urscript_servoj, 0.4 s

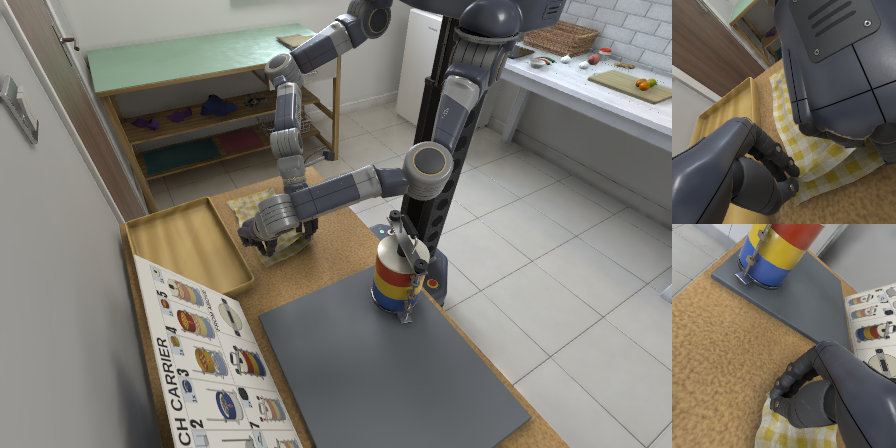R joints 2 64 -90 62 81 -44 -25, 481 138 41, 0 -2 -100, 19 98 -2, 0, tips 16 40 125, 23 48 124, 7 51 127, -10 42 56, -22 41 51. L joints 26 65 -79 39 103 -66 -79, 602 140 41, 0 -1 -100, -16 99 -1, 0, tips 15 -34 124, 23 -46 124, 5 -43 123, -11 -42 56, -22 -42 51. Torso joints 580. Base. Camera 772 743 707, -38 -61 -69, -86 51 2
servoj([0.0429, 1.1125, -1.5708, 1.0776, 1.4090, -0.7710, -0.4286]) # right
rq_move(255) # right
set_thumb([0.016, 0.040, 0.125]) # right
set_index([0.023, 0.048, 0.124]) # right
set_middle([0.007, 0.051, 0.127]) # right
set_ring([-0.010, 0.042, 0.056]) # right
set_little([-0.022, 0.041, 0.051]) # right
servoj([0.4452, 1.1284, -1.3789, 0.6831, 1.8008, -1.1507, -1.3874]) # left
rq_move(255) # left
set_thumb([0.015, -0.034, 0.124]) # left
set_index([0.023, -0.046, 0.124]) # left
set_middle([0.005, -0.043, 0.123]) # left
set_ring([-0.011, -0.042, 0.056]) # left
set_little([-0.022, -0.042, 0.051]) # left
set_torso([0.580])
set_base([0.000, 0.000, 0.0000])

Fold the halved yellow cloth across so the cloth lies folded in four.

set_thumb([0.017, 0.064, 0.114]) # right
set_index([0.021, 0.043, 0.121]) # right
set_middle([0.005, 0.037, 0.120]) # right
set_ring([-0.010, 0.043, 0.056]) # right
set_little([-0.021, 0.042, 0.051]) # right
servoj([0.4215, 1.1234, -1.3887, 0.6682, 1.7828, -1.1363, -1.3730]) # left
set_thumb([0.018, -0.052, 0.117]) # left
set_index([0.020, -0.038, 0.121]) # left
set_middle([0.005, -0.037, 0.120]) # left
set_ring([-0.011, -0.043, 0.056]) # left
set_base([0.000, 0.000, -0.0001])
